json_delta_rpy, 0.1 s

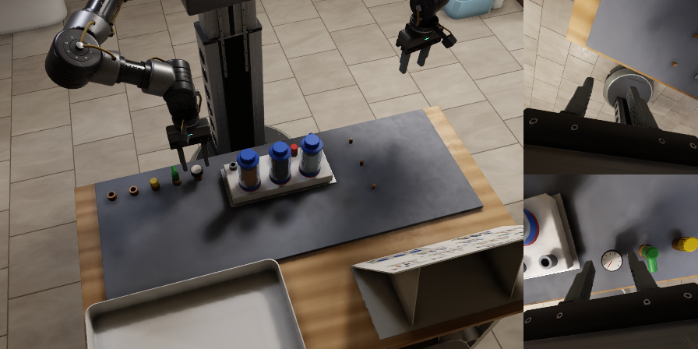R 437 -281 74, 31 -3 -95, -10 -100 0, 50. L 442 357 209, 0 0 -100, 10 -99 0, 50. Base. Camera 1322 -400 1200, -56 19 -81, 36 93 -3

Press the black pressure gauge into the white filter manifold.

{"right": {"position": {"x": 0.6, "y": 0.2, "z": -6.2}}}
